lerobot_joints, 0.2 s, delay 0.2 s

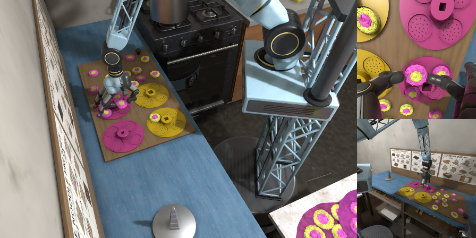R joints 0 47 9 108 -13 24 -17, 695 84 62, 3 2 -100, 82 57 3, 49, tips 0 -38 160, 30 112 166, 0 34 161, -30 113 166. Torso joints 585. Base. Camera 294 915 947, 11 -66 -75, -99 -15 -1
{"j1.pos": -0.3, "j2.pos": 47.1, "j3.pos": 8.7, "j4.pos": 107.6, "j5.pos": -13.2, "j6.pos": 24.5, "j7.pos": -16.8, "grip.pos": 32, "thumb_x.pos": 0.0, "thumb_y.pos": -38.0, "thumb_z.pos": 160.2, "index_x.pos": 30.3, "index_y.pos": 112.5, "index_z.pos": 166.1, "middle_x.pos": 0.0, "middle_y.pos": 34.0, "middle_z.pos": 160.6, "ring_x.pos": -30.3, "ring_y.pos": 112.8, "ring_z.pos": 165.6, "t1.pos": 584.9, "forward.pos": 0.0, "left.pos": 0.0, "turn_left.pos": 0.0}

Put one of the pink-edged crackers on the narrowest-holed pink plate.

{"j1.pos": -10.3, "j2.pos": 45.1, "j3.pos": 7.5, "j4.pos": 113.0, "j5.pos": -12.1, "j6.pos": 20.9, "j7.pos": -9.4, "grip.pos": 30, "thumb_x.pos": 0.0, "thumb_y.pos": -36.4, "thumb_z.pos": 159.6, "index_x.pos": 30.3, "index_y.pos": 112.2, "index_z.pos": 166.3, "middle_x.pos": 0.0, "middle_y.pos": 31.9, "middle_z.pos": 159.9, "ring_x.pos": -30.3, "ring_y.pos": 112.9, "ring_z.pos": 165.5, "t1.pos": 584.9, "forward.pos": 0.0, "left.pos": 0.0, "turn_left.pos": 0.0}
